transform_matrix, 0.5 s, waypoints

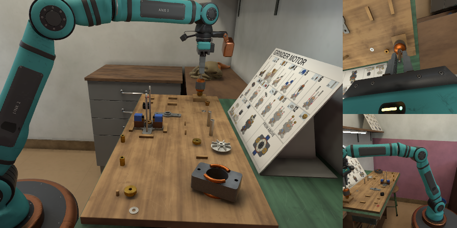R 686 531 153, 1 0 -100, -21 98 0, 16. Camera 807 -484 357, -22 90 -38, 97 25 2
matrix: -0.978 -0.208 0.007 0.686 -0.208 0.978 0.000 0.531 -0.007 -0.001 -1.000 0.153; gripper: 0.016

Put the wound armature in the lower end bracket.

matrix: -0.978 -0.208 0.008 0.686 -0.208 0.978 0.001 0.531 -0.008 0.000 -1.000 0.166; gripper: 0.000
